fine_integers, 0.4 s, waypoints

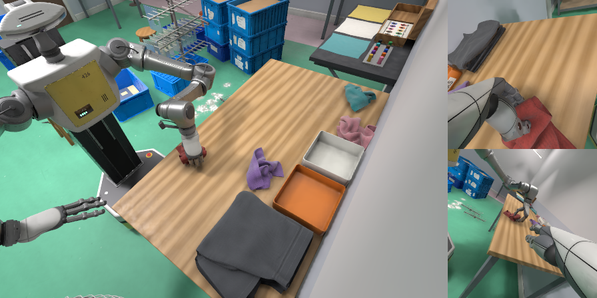R 509 -350 919, 7 20 -98, 32 92 21, 39, tips 30 105 101, 29 155 104, 5 166 110, -18 153 110. L 572 107 826, -32 20 -92, -79 48 38, 25, tips 16 -32 133, 24 -71 134, 6 -75 134, -11 -71 131. Base. Camera 1083 -253 1601, -42 47 -78, 80 60 -7
50927,-34995,91946,5128,30456,3243,3924,3044,10467,10111,2871,15457,10443,494,16565,10955,-1844,15290,10990,57242,10703,82625,14254,-25406,-5056,2468,1569,-3233,13269,2411,-7091,13437,646,-7550,13436,-1123,-7142,13147,0,0,0

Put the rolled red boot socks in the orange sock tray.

50924,-34963,91964,5127,30455,3245,3953,3006,10377,10195,2895,15462,10472,494,16604,10921,-1875,15625,10550,56882,10918,82574,13964,-24928,-5903,767,1621,-4450,12983,2412,-6335,13259,644,-7050,13340,-1122,-6888,13145,21,-2,0
